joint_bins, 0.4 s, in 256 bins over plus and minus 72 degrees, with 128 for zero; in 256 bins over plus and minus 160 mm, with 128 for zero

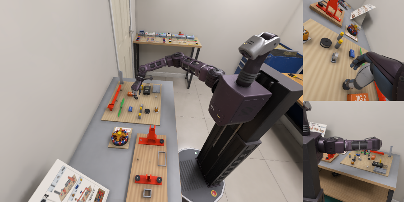R joints 87 72 -108 70 133 -51 -69, 494 -408 918, 0 0 -100, 67 74 1, 35, tips 13 16 104, 20 63 106, 6 63 105, -8 34 55, -18 33 50. Torso joints 685. Base. Camera 575 438 1614, -17 -73 -66, -98 19 4

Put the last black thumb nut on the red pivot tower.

122 124 129 116 135 126 120 111 128 128 128 128 128 128 128 128 128 128 128 128 128 128 128 128 128 128 128
